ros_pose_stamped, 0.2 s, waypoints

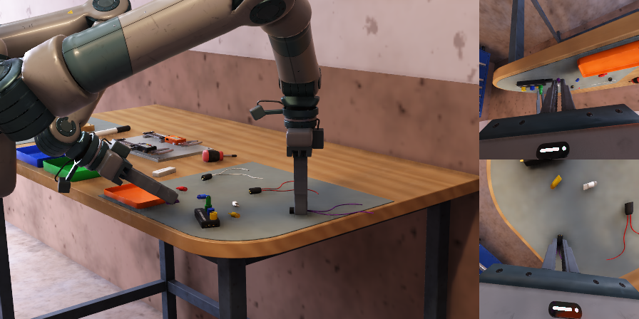R 587 -386 857, 0 0 -100, 76 65 0, 12. L 413 -183 877, 76 -31 -57, 38 92 -1, 9. Camera -520 -1438 1333, 65 72 -24, 74 -67 -3
right_pose: {position: {x: 0.5866, y: -0.3859, z: 0.8565}, orientation: {x: -0.416, y: -0.910, z: 0.002, w: 0.002}}
right_gripper: {position: 0.0124}
left_pose: {position: {x: 0.4130, y: -0.1835, z: 0.8773}, orientation: {x: 0.171, y: 0.870, z: -0.092, w: 0.453}}
left_gripper: {position: 0.0088}

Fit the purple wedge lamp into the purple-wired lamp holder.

right_pose: {position: {x: 0.5866, y: -0.3858, z: 0.8562}, orientation: {x: -0.416, y: -0.910, z: 0.002, w: 0.002}}
right_gripper: {position: 0.0000}
left_pose: {position: {x: 0.4554, y: -0.2214, z: 0.8943}, orientation: {x: 0.213, y: 0.862, z: -0.157, w: 0.433}}
left_gripper: {position: 0.0000}
